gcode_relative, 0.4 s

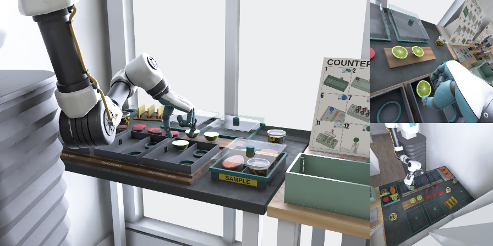R 419 -371 71, 0 1 -100, 34 -94 -1, 31, tips 15 16 124, 15 79 125, 6 44 74, -10 40 66, -21 39 59. Base. Camera -706 -540 439, 95 13 -28, 13 -99 -2

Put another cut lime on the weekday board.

G91 G1 X6.6 Y-5.3 Z1.5 A0.1 B0.0 C1.5 S38.5
M100 (thumb) 0.0 -2.3 0.0
M100 (index) 0.1 2.1 -0.1
